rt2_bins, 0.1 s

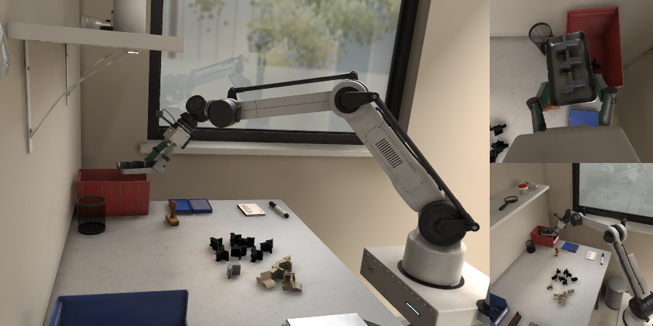R 844 -448 175, 63 14 -77, 20 -98 -1, 88. Camera 949 1014 583, -27 -93 -25, -96 26 8

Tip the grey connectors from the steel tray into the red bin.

0 129 117 128 128 128 128 95
